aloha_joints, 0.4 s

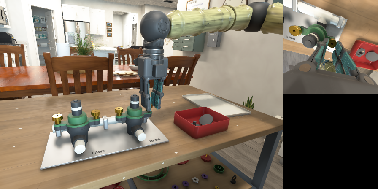R joints 103 18 80 109 100 81 98, 613 121 918, 0 0 -100, -16 -99 1, 23. Torso joints 567. Camera 221 424 1105, 79 -53 -31, -55 -83 4
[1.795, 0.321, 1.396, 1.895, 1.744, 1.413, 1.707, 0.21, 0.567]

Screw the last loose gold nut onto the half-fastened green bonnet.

[1.802, 0.322, 1.393, 1.896, 1.751, 1.407, 1.741, 0.34, 0.567]
